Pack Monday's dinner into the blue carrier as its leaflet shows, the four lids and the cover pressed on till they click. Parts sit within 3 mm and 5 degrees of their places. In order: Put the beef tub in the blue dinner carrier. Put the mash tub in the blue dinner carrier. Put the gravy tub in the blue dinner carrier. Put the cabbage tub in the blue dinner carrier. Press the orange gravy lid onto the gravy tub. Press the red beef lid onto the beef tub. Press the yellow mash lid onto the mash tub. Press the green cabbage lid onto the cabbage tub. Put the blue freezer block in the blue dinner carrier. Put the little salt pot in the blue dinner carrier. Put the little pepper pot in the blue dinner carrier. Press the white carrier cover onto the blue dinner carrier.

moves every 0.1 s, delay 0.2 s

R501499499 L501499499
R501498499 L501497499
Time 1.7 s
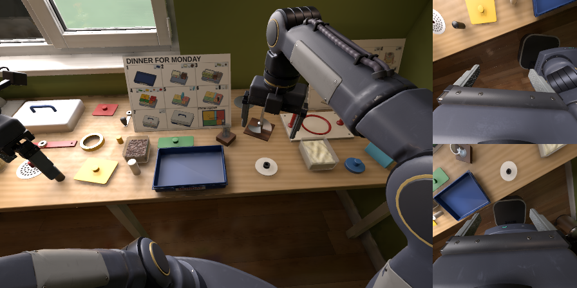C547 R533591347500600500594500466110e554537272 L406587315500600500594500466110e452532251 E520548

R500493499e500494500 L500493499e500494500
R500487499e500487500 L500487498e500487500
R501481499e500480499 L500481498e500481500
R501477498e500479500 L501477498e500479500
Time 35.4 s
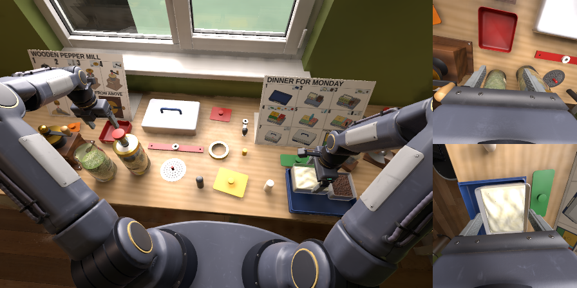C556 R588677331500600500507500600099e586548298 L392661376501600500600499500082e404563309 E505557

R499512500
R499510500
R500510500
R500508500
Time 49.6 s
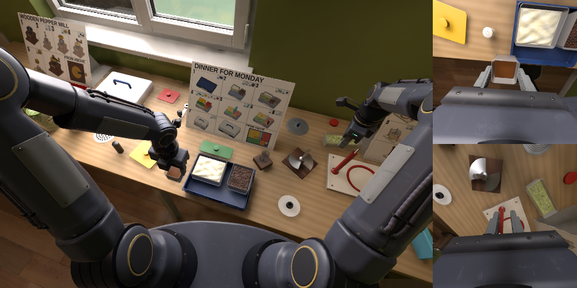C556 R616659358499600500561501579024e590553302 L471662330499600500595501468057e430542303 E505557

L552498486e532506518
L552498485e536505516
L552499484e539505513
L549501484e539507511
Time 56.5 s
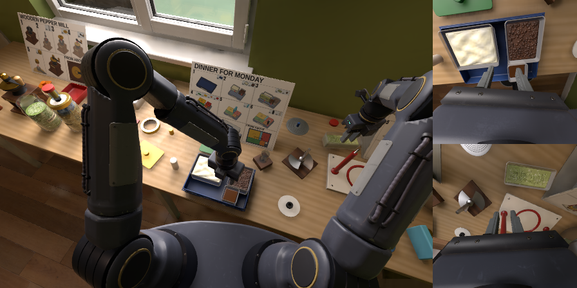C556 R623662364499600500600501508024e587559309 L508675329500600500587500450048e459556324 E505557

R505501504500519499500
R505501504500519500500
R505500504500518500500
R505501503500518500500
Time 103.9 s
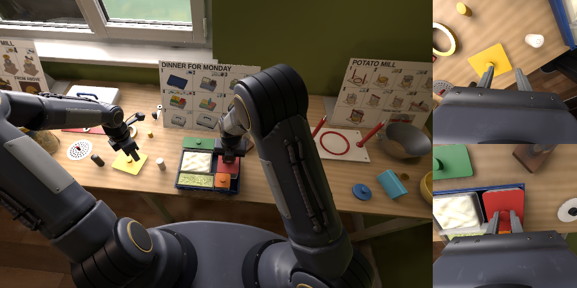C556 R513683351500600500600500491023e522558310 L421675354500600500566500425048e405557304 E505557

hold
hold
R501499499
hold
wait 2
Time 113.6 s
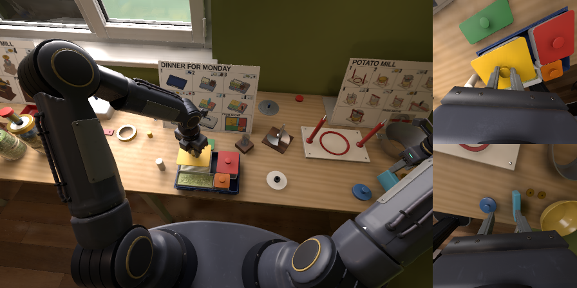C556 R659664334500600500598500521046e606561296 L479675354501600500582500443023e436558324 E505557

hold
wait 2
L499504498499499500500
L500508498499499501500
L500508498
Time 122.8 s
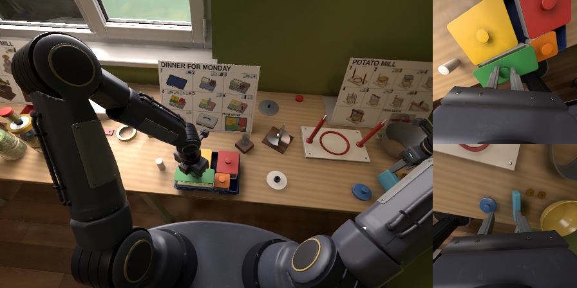C556 R659664334500600500598500521046e606561296 L480676333501600500582499443023e440551319 E505557

hold
hold
L499505499
L499510499500501500500
L500511499
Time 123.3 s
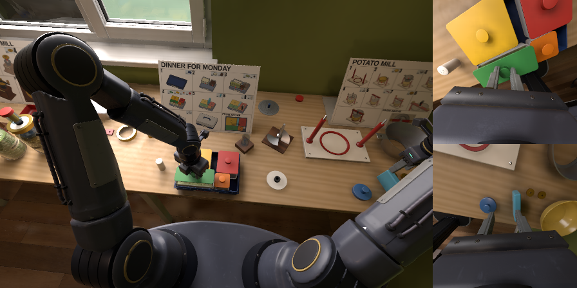C556 R659664334500600500598500521046e606561296 L480677333501600500582499443023e441552320 E505557

L499509499
L499508499
L499506499
L499506499
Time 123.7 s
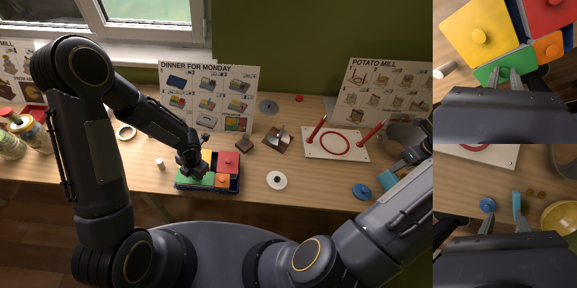C556 R659664334500600500598500521046e606561296 L480682333501600500582499442023e443554323 E505557

L499506499
L499506500
L499509500
hold
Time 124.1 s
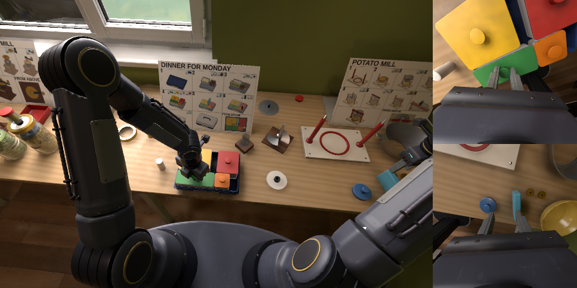C556 R659664334500600500598500521046e606561296 L480683334500600500582500442023e445555324 E505557

hold
L499504500
L499501500
L499500500
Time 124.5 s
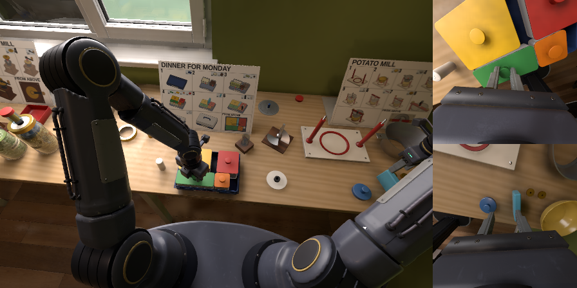C556 R659664335500600500598500521046e606562296 L480683334500600500582500442023e445555324 E505557

hold
hold
hold
L499500499501500500511
hold
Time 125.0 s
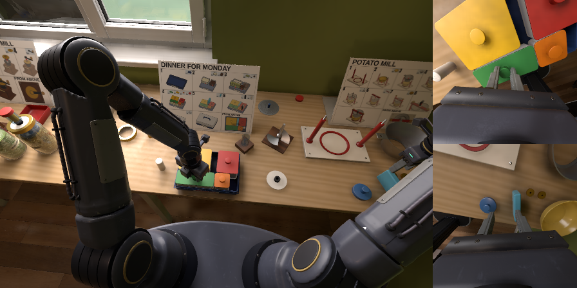C556 R659664334500600500598500521046e606561296 L480683333500600500582499442023e444555324 E505557

L500500500
hold
L499500499
hold
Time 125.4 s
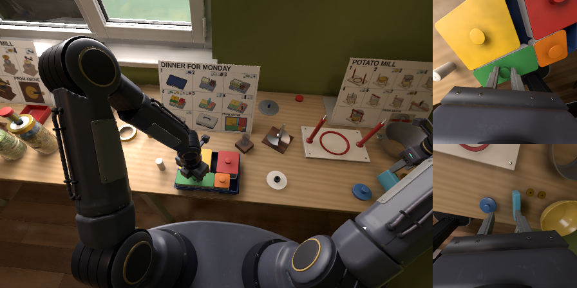C556 R659664334500600500598500521046e606561296 L481683334500600500582500442034e445555324 E505557

hold
hold
R513498494 L498485500
R525499490 L495471501500500500516
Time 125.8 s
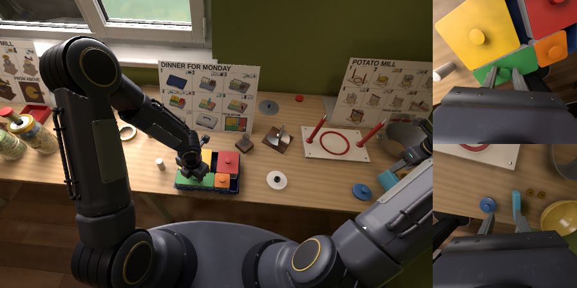C556 R659664334500600500598500521046e606561296 L480683333500600500582500442034e445555324 E505557

R526508489 L484465506500499500500
R519518493e512521507 L470470513500497500500
R509520497e508518508 L458479519500496500500
R503515499 L452487521499496500500
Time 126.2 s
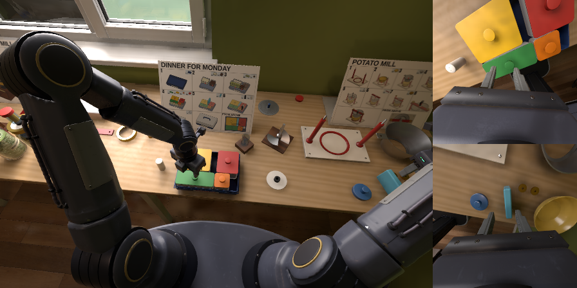C556 R669667331500600500598500521046e611568296 L474671337500600501583500444050e433548314 E505557

R500508499500500499500 L450491521499496500500
L453492520500496500500
L460493517500496500500
L468494514500497500500
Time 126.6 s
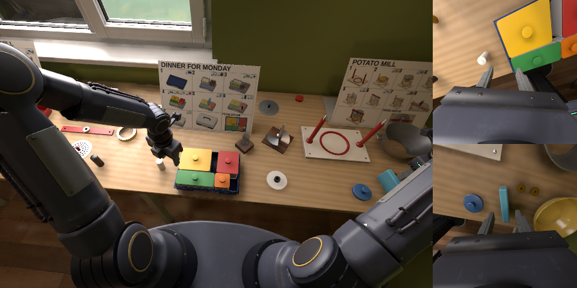C556 R670672331500600500598500521046e613571297 L454666345500600500586499449050e421547306 E505557

L477496510
L485497506501499501500
L492499503e495502499
L497499500
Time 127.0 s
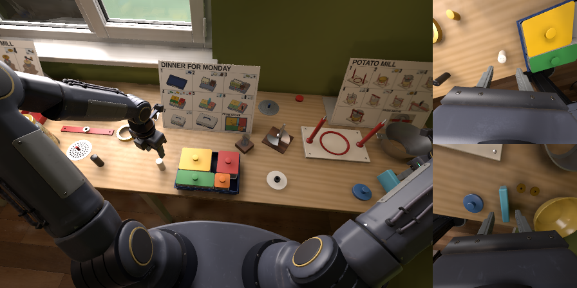C556 R670672331500600500598500521046e613571297 L444664350500600500587500452050e417548304 E505557

L499500499
hold
R499500499
R499509499
R499518499
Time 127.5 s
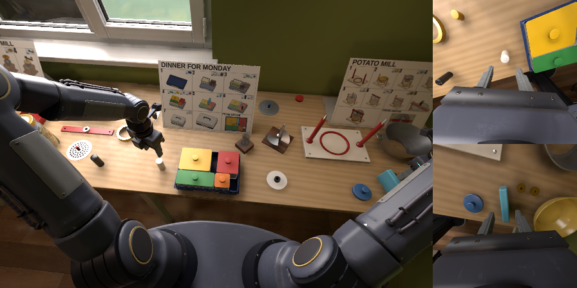C556 R670672331500600500598500521046e613571297 L443664350500600500588500452050e416548304 E505557

R500522499500499501500
R500519499
R499516499500500500500
R499512499
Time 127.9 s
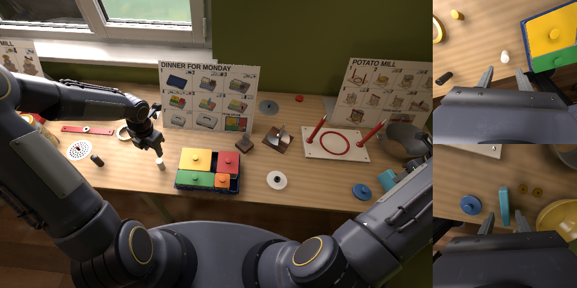C556 R670679331499600500598501521046e615576299 L443664350500600500588500452050e416548304 E505557

R499506499
hold
hold
R500499500500500500460
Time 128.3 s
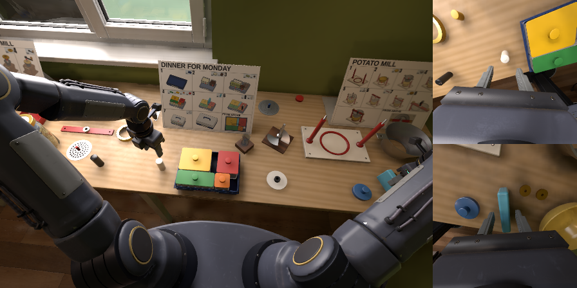C556 R670684330500600500598500521046e616578299 L443664350500600500588500452050e416548304 E505557

R500499500500500500460
R499499499500500500460
hold
R499499499500500500462
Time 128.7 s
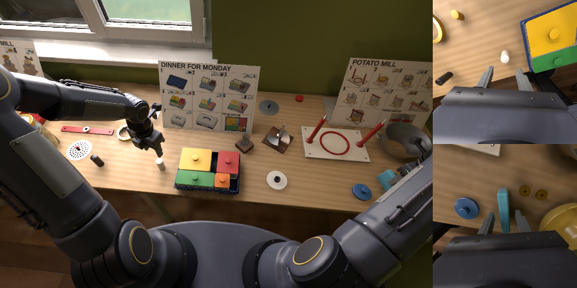C556 R670684331500600500598500521037e616578299 L443664350500600500588500452050e416548304 E505557

hold
hold
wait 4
R499484499
R499467499
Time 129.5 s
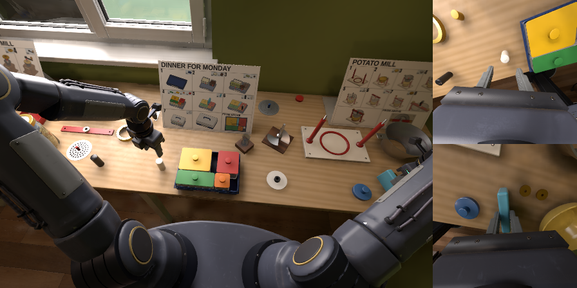C556 R670684331499600500598501521021e616578299 L443664350500600500588500452050e416548304 E505557

R497451500
R491449500
R474460503500501500500
R457476505500502500500
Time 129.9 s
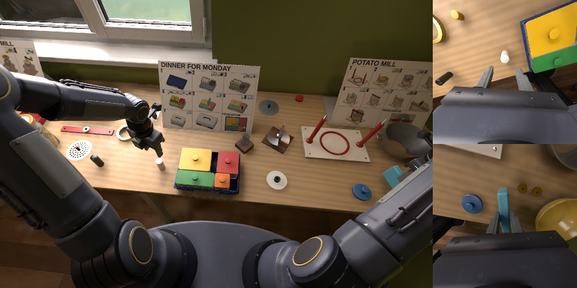C556 R670670331500600500598500521021e611568296 L443664350500600500588500452050e416548304 E505557

R446489506500503500500
R443494507500503500500
R443496506500503500500
R443496506500503501500
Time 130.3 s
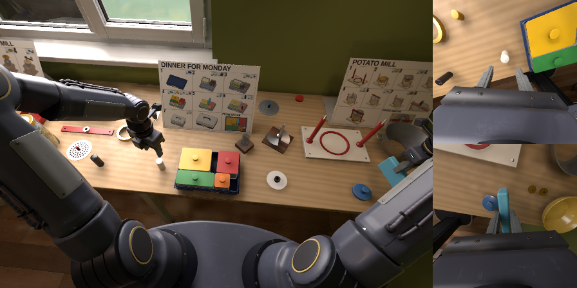C556 R651661333500600500598500518021e600554294 L443664350500600500588500452050e416548304 E505557

R443496507500503501500
R443497507500503500500e473484501
R444497507500503500500
R444497507500503500500
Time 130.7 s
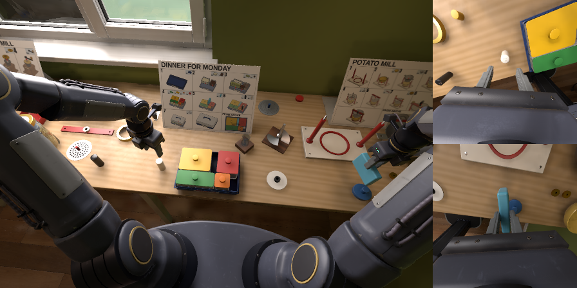C556 R627660336500600500599500513021e589546293 L443664350500600500588500452050e416548304 E505557

R443497506
R444497506500502501500
R443496507500503501500
R444497507500503501500
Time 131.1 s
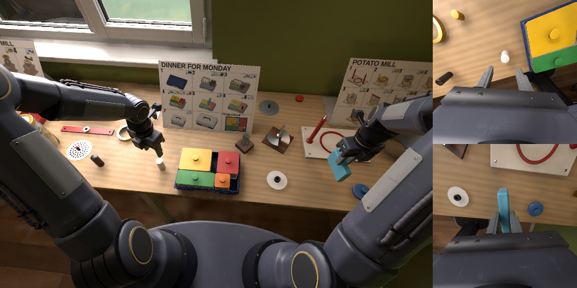C556 R603659339500600500600500510021e579541292 L443664350500600500588500452050e416548304 E505557

R444497506500503500500
R444497506500503500500
R444497506500503500500
R443497507500503501500
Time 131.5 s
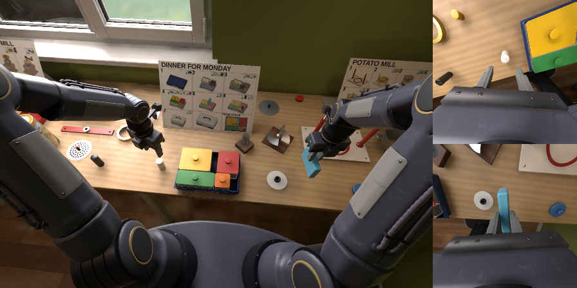C556 R579658342500600500600500505021e568538293 L443664350500600500588500452050e417548304 E505557

R444497506500503501500e468500506
R444497507500503501500
R445497507500502500500
R444497507500502500500
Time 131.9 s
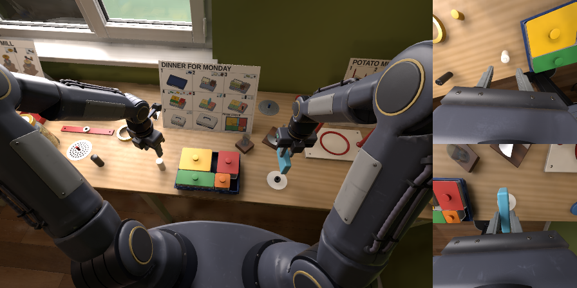C556 R555657345500600500600500500021e555538295 L443664350500600500588500452050e417548304 E505557

R443497506500503500500
R443497506500503501500
R444497507501503501500
R445497507501503500500
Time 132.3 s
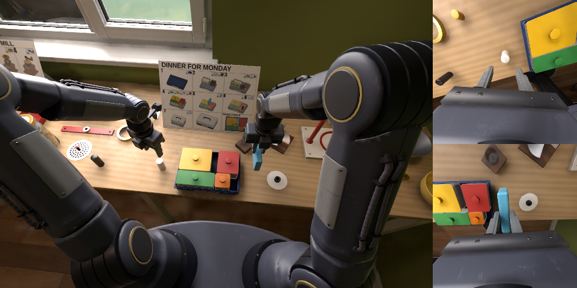C556 R531656348500600499600500496021e541540297 L443664350500600500588500452050e417548304 E505557

R445498507500503500500
R450501505500502501500
R462511504
R478521502501501500500
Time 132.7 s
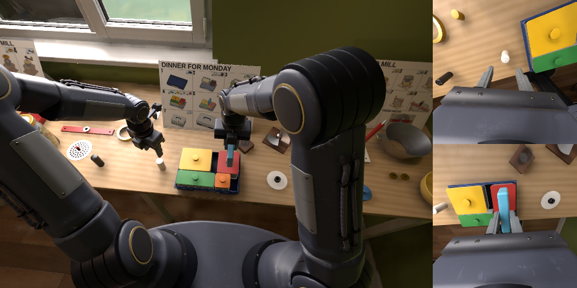C556 R508656351500600499600500492021e527545298 L443664350500600500588500452050e417548304 E505557

R491522501
R498515500
R501507499500500501500
hold
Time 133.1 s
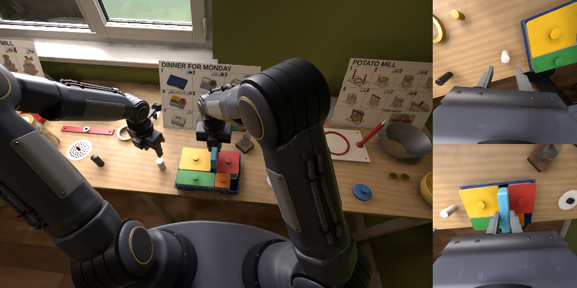C556 R499664352500600500600500491021e521550301 L443664350500600500588500452050e417548304 E505557

R501499499
hold
hold
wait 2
R502499499
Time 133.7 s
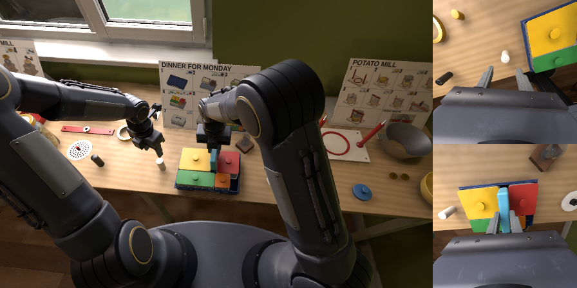C556 R499665352500600500600500491021e522550302 L443664350500600500588500452050e417548304 E505557

hold
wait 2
R501500499
R502502499
R502506499
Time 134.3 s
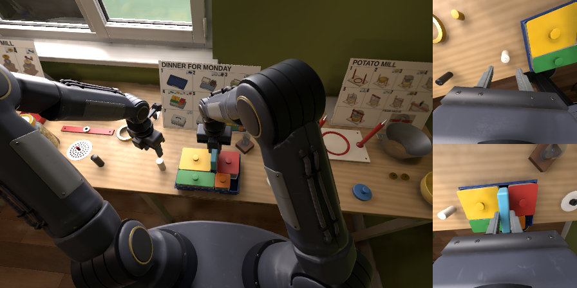C556 R499665352500600500600500491021e522550302 L443664350500600500588500452050e417548304 E505557

R501509499
R501510499
R501510499
R501509498
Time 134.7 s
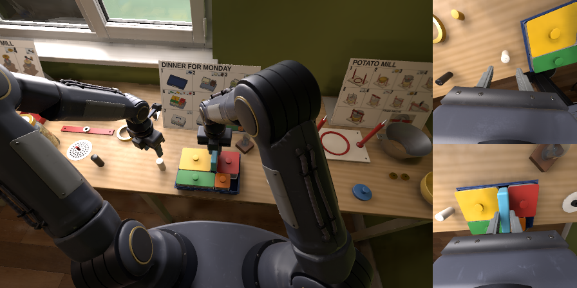C556 R499669352500600500600500491021e521552304 L443664350500600500588500452050e417548304 E505557

R500509497
R500510498
R501511499
R501512500
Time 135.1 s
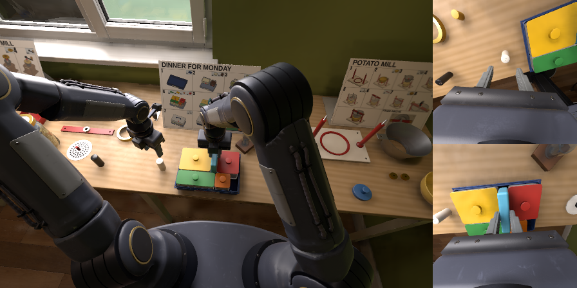C556 R499674352500600500600500491021e520555306 L443664350500600500588500452050e417548304 E505557

R501513500
R501512500
R501511499
R500509499
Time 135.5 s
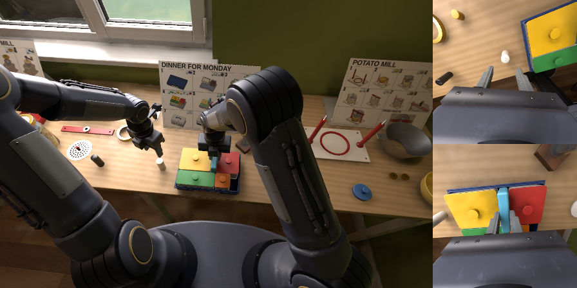C556 R499679352500600500600500491021e518558308 L443664350500600500588500452050e417548304 E505557

R500507499
R501504499
R501502499
hold
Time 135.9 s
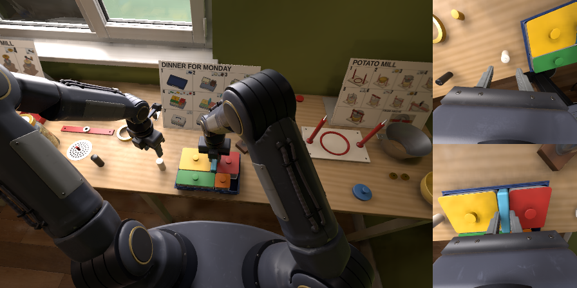C556 R499683352500600500600500491021e517560310 L443664350500600500588500452050e417548304 E505557

R501500499
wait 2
R500499499
R499499499
hold
R500499499500500500511
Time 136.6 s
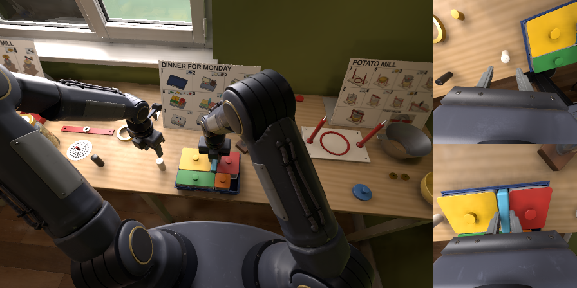C556 R499683352500600500600500491021e517560310 L443664350500600500588500452050e417548304 E505557

hold
hold
hold
hold
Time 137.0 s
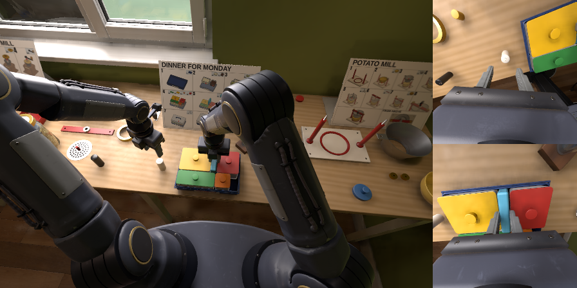C556 R499683352500600500600500491021e517561310 L443664350500600500588500452050e417548304 E505557

hold
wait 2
R501485499 L502508499
R505472499e506483487 L504517499499500500500
R519470497 L504518499
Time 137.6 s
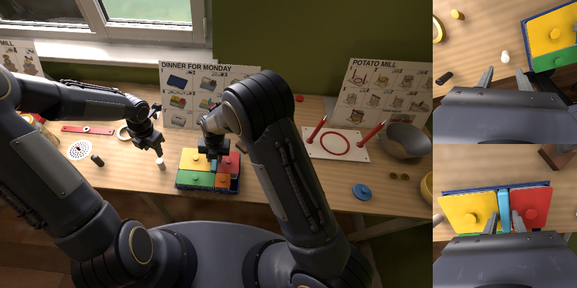C556 R499683352500600500600500491032e518559309 L443665350500600500588500452050e417549305 E505557

R535478494 L502513499
R547488493 L501506499
R553497492
R554502491
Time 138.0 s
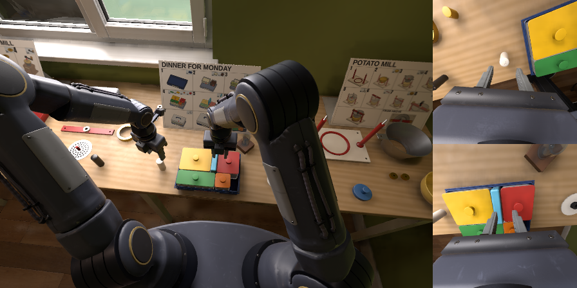C556 R509671351500600500600500491032e527550305 L444672350500600499588499452050e418552309 E505557

R553503491
R555503492
R555503492
R553503492 L501500499
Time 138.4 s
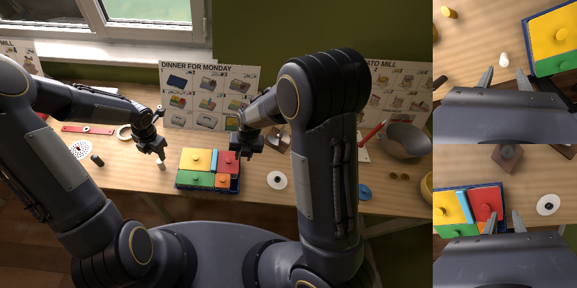C556 R531672348500600500600500491032e541547307 L444672350500600499588500452050e417552309 E505557

R553503492
R555503492
R553502492
R552502491
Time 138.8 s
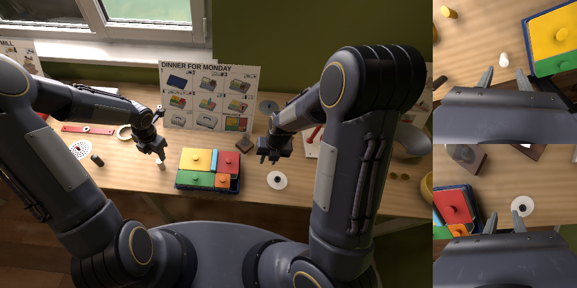C556 R554674345500600500600500491032e556546307 L444672350500600499588500452050e417552309 E505557

R550503492
R542502494
R534501495
R524501496
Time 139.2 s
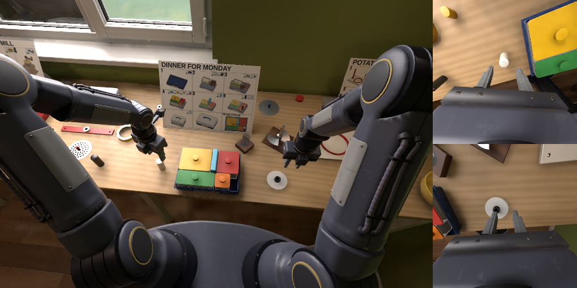C556 R576675342500600500600500491032e570547306 L444672350500600499588500452050e417552309 E505557

R515501497
R508500498
hold
hold
